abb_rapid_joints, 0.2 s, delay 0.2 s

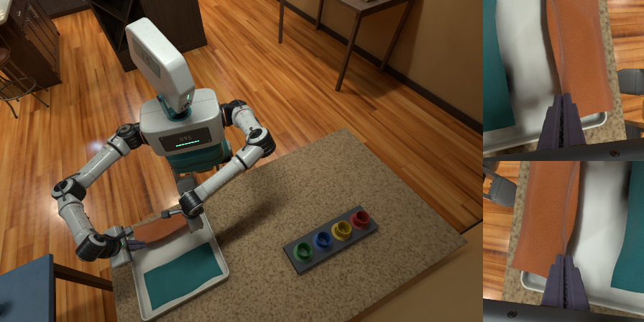R joints 92 46 -81 79 -73 107 -64, 469 -261 71, -27 16 -95, 95 22 -23, 2. L joints 112 9 -109 82 -49 70 -13, 425 -61 72, -18 -25 -95, -95 -22 23, 2. Torso joints 251. Base. Camera 842 141 995, -58 6 -81, 22 97 -8
T_ROB_R: MoveAbsJ [91.8,45.6,-81.4,79.2,-73.5,107.2,-63.7], vmax, fine, tool0;
T_ROB_R: g_MoveTo 2.0;
T_ROB_L: MoveAbsJ [112.3,8.7,-108.8,81.7,-49.5,70.3,-13.1], vmax, fine, tool0;
T_ROB_L: g_MoveTo 2.0;
Set_torso [250.8];
Set_base [0.0,0.0,0.0];

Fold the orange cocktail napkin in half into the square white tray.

T_ROB_R: MoveAbsJ [92.0,28.2,-90.6,49.5,-73.1,109.9,-76.2], vmax, fine, tool0;
T_ROB_R: g_MoveTo 4.0;
T_ROB_L: MoveAbsJ [102.0,4.8,-108.6,60.7,-46.3,79.3,-26.9], vmax, fine, tool0;
T_ROB_L: g_MoveTo 4.1;
